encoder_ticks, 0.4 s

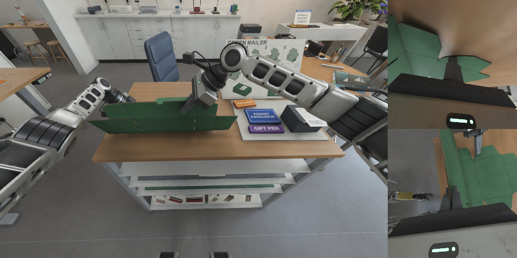R joints 74 26 -69 91 94 -68 -34, 476 34 1043, 3 64 -77, 100 4 7, 3. L joints 62 21 -32 27 70 -80 97, 622 250 878, 16 -51 -84, 96 28 1, 0. Torso joints 455. Base. Head 0 47. Camera 119 0 1328, 68 0 -73, 0 -100 0
2893,2341,1260,3084,3113,1274,1658,3,2756,2287,1687,2360,2842,1138,3146,0,455,0,0,2048,2048,2582

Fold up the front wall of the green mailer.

2926,2254,1274,2855,3192,1209,1557,4,2758,2282,1685,2345,2840,1140,3140,0,455,0,0,2048,2048,2581
